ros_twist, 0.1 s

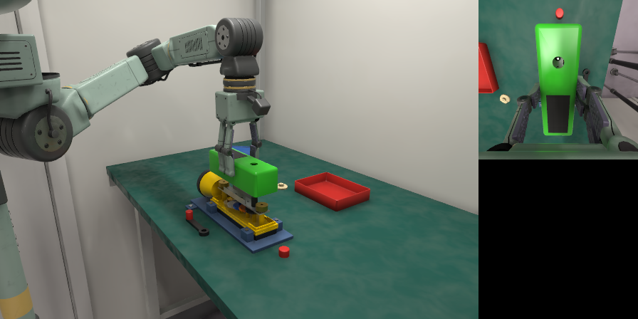R 507 -292 140, 0 0 -100, -95 30 0, 55. Base. Camera -29 -739 376, 73 61 -31, 64 -77 -2

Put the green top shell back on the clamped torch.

twist: {linear: {x: 0.000, y: 0.000, z: -0.051}, angular: {x: 0.00, y: 0.00, z: 0.00}}
gripper: {position: 0.046}
cmd_vel: {linear: {x: 0.000, y: 0.000}, angular: {z: 0.00}}
